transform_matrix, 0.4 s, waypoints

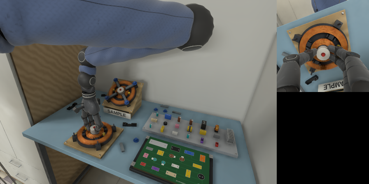R 509 -163 65, 0 -1 -100, 21 98 -1, 31, tips 0 -28 176, 15 23 178, -15 29 178. Base. Camera 87 -697 583, 76 48 -44, 54 -84 1
matrix: -0.979 0.206 0.001 0.509 0.206 0.979 -0.006 -0.163 -0.003 -0.006 -1.000 0.065; gripper: 0.031; thumb: 0.000 -0.028 0.176; index: 0.015 0.023 0.178; middle: -0.015 0.029 0.178
base: 0.000 0.000 0.000

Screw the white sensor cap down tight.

matrix: -0.978 0.208 0.002 0.508 0.208 0.978 -0.004 -0.163 -0.003 -0.004 -1.000 0.067; gripper: 0.016; thumb: 0.000 -0.013 0.172; index: 0.015 0.015 0.175; middle: -0.015 0.015 0.174
